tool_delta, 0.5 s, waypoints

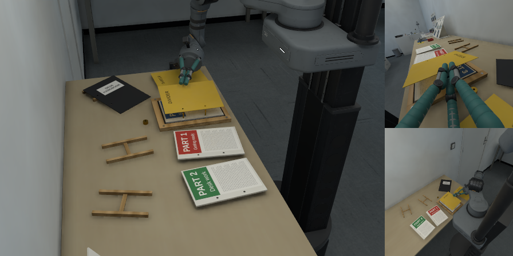R -33 735 1330, -16 14 -98, -84 -54 5, 5. Base. Camera 814, 0 58 82, 100 0 0

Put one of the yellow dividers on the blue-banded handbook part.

R491493503501501500495
